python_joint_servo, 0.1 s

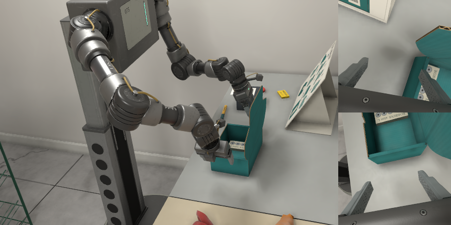R joints 66 44 -100 91 -42 5 43, 492 -216 124, 1 50 -87, 100 -2 0, 90. L joints 14 6 -22 97 -15 -87 43, 539 158 113, 39 2 -92, 10 -100 2, 100. Torso joints 920. Base. Camera 889 -1364 1031, -39 78 -49, 92 38 -12
right.servo_j([1.160, 0.766, -1.753, 1.582, -0.733, 0.083, 0.747])
right.gripper.move(0.090)
left.servo_j([0.238, 0.103, -0.386, 1.697, -0.259, -1.518, 0.752])
left.gripper.move(0.100)
torso.move(0.920)
base.move(0.000, 0.000, 0.000)

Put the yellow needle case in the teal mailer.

right.servo_j([1.161, 0.765, -1.753, 1.583, -0.734, 0.082, 0.748])
left.servo_j([0.203, 0.120, -0.196, 1.689, -0.288, -1.472, 0.663])
